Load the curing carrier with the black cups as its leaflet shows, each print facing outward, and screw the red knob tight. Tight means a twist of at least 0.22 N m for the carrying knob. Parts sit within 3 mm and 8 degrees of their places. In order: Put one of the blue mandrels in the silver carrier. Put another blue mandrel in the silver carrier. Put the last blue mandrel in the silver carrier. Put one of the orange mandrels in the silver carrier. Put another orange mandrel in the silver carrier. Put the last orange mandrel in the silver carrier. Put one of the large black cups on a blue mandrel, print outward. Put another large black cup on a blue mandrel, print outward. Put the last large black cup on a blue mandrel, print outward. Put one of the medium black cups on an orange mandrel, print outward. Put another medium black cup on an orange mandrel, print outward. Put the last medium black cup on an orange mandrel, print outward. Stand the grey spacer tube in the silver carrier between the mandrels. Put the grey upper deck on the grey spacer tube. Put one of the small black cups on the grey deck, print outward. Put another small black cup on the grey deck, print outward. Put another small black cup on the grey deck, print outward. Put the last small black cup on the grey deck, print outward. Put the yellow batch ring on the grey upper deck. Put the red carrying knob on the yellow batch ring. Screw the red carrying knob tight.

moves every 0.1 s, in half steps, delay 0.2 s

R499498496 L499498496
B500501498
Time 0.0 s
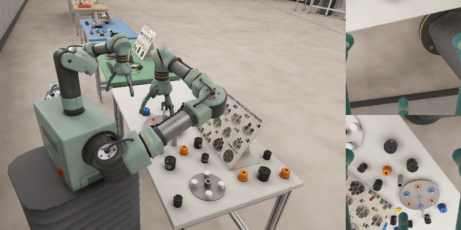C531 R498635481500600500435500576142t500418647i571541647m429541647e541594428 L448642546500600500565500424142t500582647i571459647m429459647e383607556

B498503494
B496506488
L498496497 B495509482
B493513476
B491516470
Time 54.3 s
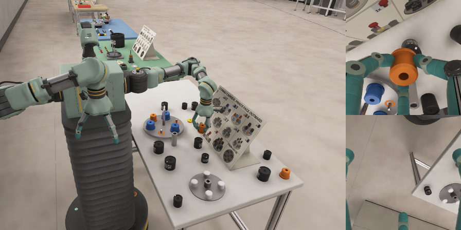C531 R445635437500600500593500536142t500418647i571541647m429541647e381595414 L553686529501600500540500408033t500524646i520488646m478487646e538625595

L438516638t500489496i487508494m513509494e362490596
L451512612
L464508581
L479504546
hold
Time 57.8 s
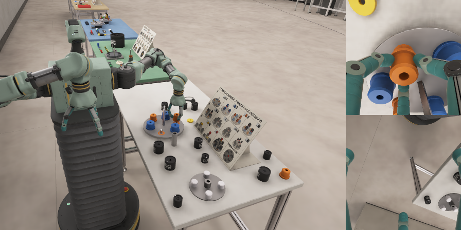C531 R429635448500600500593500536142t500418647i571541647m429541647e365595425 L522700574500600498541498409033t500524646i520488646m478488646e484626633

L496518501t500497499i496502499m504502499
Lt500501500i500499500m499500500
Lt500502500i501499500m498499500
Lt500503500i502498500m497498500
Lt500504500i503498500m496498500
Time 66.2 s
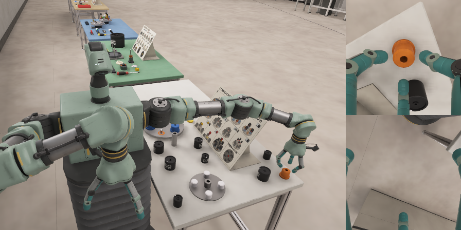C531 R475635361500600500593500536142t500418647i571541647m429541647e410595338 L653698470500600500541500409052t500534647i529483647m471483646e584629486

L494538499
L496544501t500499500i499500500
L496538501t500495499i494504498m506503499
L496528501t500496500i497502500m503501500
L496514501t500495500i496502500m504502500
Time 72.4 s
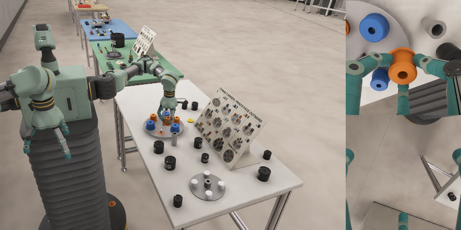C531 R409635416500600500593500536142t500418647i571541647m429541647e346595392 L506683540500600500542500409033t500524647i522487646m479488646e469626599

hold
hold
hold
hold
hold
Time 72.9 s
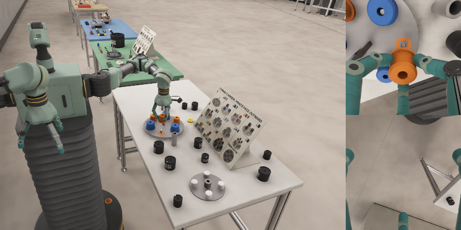C531 R403635420500600500593500536142t500418647i571541647m429541647e340595397 L501683544500600500542500409033t500524647i522487646m479488646e463626604

hold
hold
hold
hold
hold
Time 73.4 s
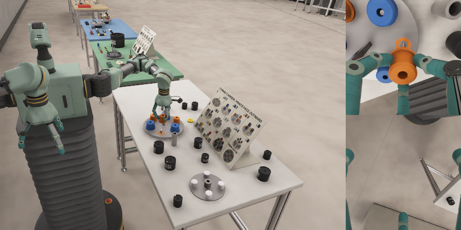C531 R403635420500600500593500536142t500418647i571541647m429541647e340595397 L501683544500600500542500409033t500524647i522487646m479488646e463626604

hold
hold
L492512503
L490528502501500497500
L487552502
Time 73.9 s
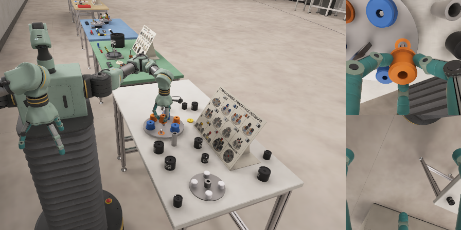C531 R404635420500600500593500536142t500418647i571541647m429541647e340595397 L501684544500600500542500409033t500524647i522487646m479488646e463626604

L487564502t501488495i486510493m512507495e491540504
L490562502499500498500i485510492m513508494e491538504
L494548502t501486494i483511491m515509493e496530501
L496538501t501484493i481512490m517510492e501524497
L497534499t501486494i483511492m515509493
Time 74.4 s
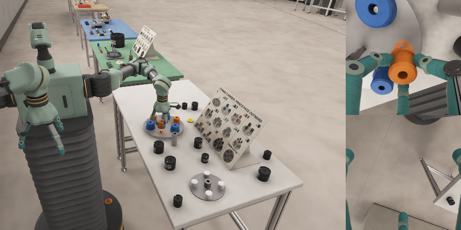C531 R404635420500600500593500536142t500418647i571541647m429541647e340595397 L499695544501600500542500409033t500524646i522488646m479488646e461632605

L497532502t501488495i486510493m512507495
L497528502t500491496i490508495m509505496
L497516502t500497499i496503499m503502499
Lt500501500i500499500m499500500
Lt500502500i501499500m498499500
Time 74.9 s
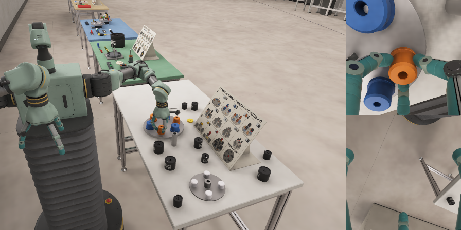C531 R404635420500600500593500536142t500418647i571541647m429541647e340595397 L499703545501600500542499409033t500524646i521487646m479488646e461637604

Lt500503500i502498500m497498500
Lt500504500i503498500m497498500
Lt500505500i504497500m497498500
Li503499500m497498500
hold
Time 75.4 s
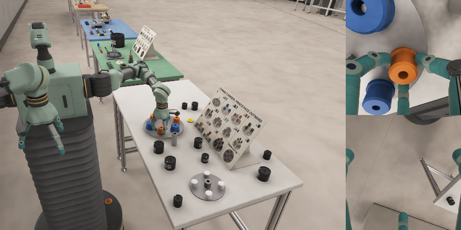C531 R404635420500600500593500536142t500418647i571541647m429541647e340595397 L499704545501600500542499409042t500529647i525485647m475486646e461637604

hold
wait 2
L498482501t500508500i508495500m493496500
L497466499t500511500i510494500m491494500
L499450496t500509500
L502444489m495497500
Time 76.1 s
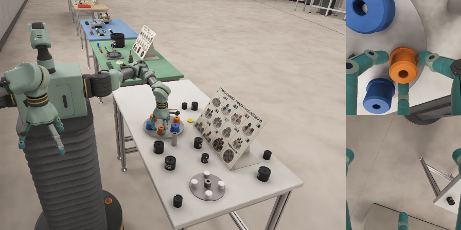C531 R404635420500600500593500536142t500418647i571541647m429541647e340595397 L499703545501600500542499409054t500536647i530483647m470483646e461637604

L513444462e547482480
L524448432500498500500e583492455
L537456399501496502500e617496431
L546462380501494502500e631498409
L550466368500492500500e631500394
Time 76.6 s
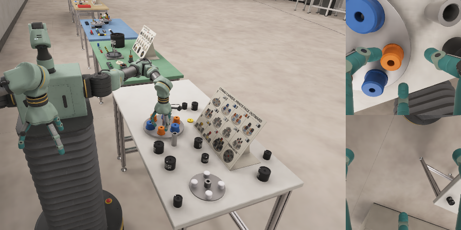C531 R403635420500600500593500536142t500418647i571541647m429541647e340595397 L502692537501600500542499409069t500542647i537479647m463479646e468632601

L547474368500492500500
L542496381
L534520401500496500500
L522538436
L509540467497498499500
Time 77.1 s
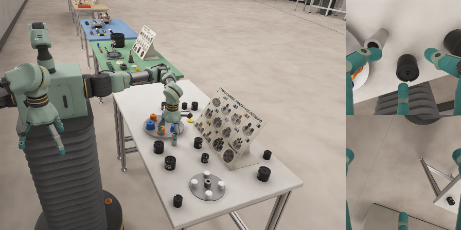C531 R404635420500600500593500536142t500418647i571541647m429541647e340595397 L513688509500600501547501412069t500542647i537479647m463479646e495631579

L502528492
hold
hold
hold
L497496499
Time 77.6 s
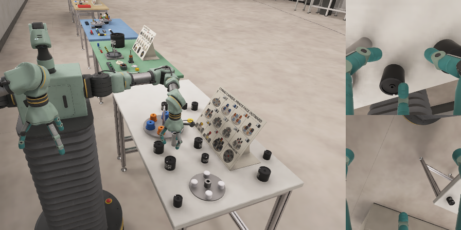C531 R404635420500600500593500536142t500418647i571541647m429541647e340594397 L515694503500600500548500412069t500542647i537479647m463479646e501631572

hold
hold
B502503500
B507511500
B514522500
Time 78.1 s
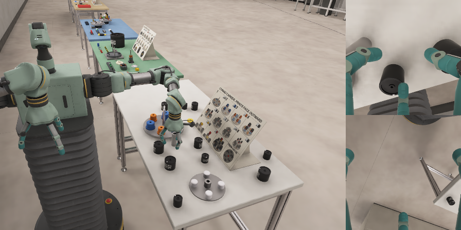C531 R404635420500600500593500536142t500418647i571541647m429541647e340594397 L515694502500600500548500412069t500542647i537479647m463479646e501631572

B521534500
B527543500
B531549500
B532551500
B532551500
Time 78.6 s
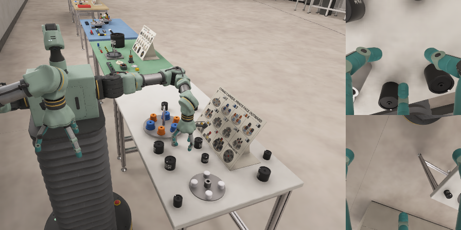C531 R422635416500600500593500536142t500418647i571541647m429541647e356595394 L534694499500600500548500412069t500542647i537479647m463479646e517631568

B530547500
B526541500
B520532500
B513521500
B506509500
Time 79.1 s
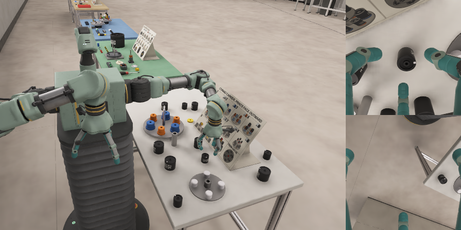C531 R452635411500600500593500536142t500418647i571541647m429541647e385594388 L564695493500600500548500412069t500542647i537479647m463479646e547631563

hold
hold
hold
hold
hold
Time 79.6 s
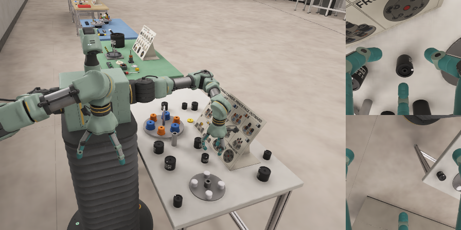C531 R454635410500600500593499536142t500418647i571541647m429541647e391594386 L566694493501600500548499412069t500542647i537479647m463479646e553631562

hold
hold
hold
hold
hold
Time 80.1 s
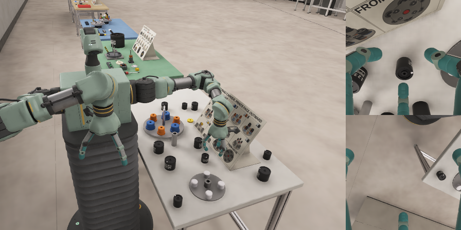C531 R456635410500600500593500536142t500418647i571541647m429541647e392594387 L568694492500600500548500412069t500542647i537479647m463479646e553631562

hold
L505484489
L511472473
L527470440500498500500
L544476409
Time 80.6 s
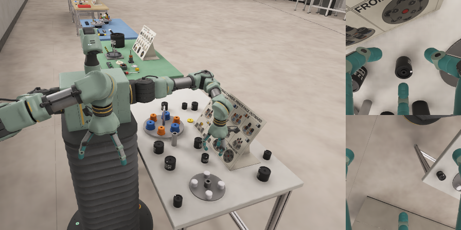C531 R456635410500600500593500536142t500418647i571541647m429541647e392594387 L568693491500600500548500412069t500542647i537479647m463479646e553631561

L563488381500496500500
L580496369500494500500
L603500385500492500500
L625502413499490498500
L645502460499490498500
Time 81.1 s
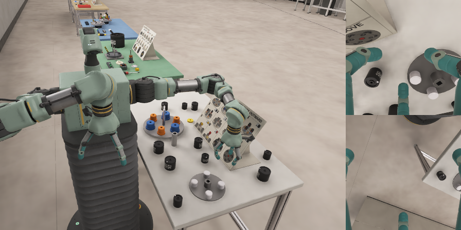C531 R456635410500600500593500536142t500418647i571541647m429541647e392594387 L581690469499600500550501414069t500542647i537479647m463479646e564627541

Re503500501 L653502496499492498500e513490413
L649506521501494497500
L635510530499496496500
R496498501 L600520528
L565526520
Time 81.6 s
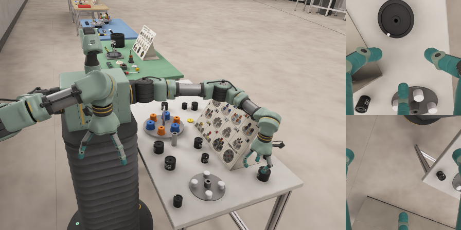C531 R456635410500600500593500536142t500418647i571541647m429541647e392594387 L613692462498600500556501417069t500542647i537479647m463479646e568625518

L531520513
L511508509
hold
L498496504
hold
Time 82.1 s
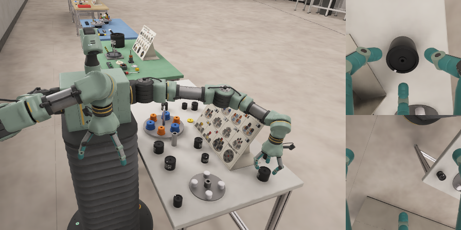C531 R456635410500600500593500536142t500418647i571541647m429541647e392594387 L625697465500600500556500417069t500542647i537479647m463479646e569627508

hold
hold
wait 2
L494494502
hold
hold
